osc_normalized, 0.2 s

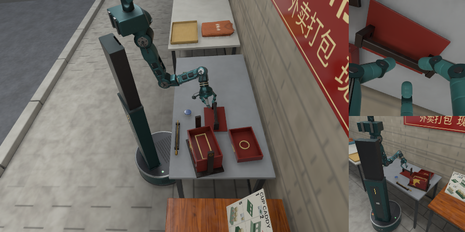R 364 -269 965, 17 -14 -98, 58 81 -2, 41, tips 0 -29 152, 25 14 152, -25 15 152. Base. Camera -288 -1165 2121, 25 61 -75, 87 -48 -10

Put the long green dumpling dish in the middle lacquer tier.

[0.001, 0.001, -0.002, -0.002, 0.002, 0.013, 0.44, 0.000, 0.000, 0.000, 0.000, 0.000, 0.000, 0.000, 0.000, 0.000, -0.257, -0.014, 0.194]
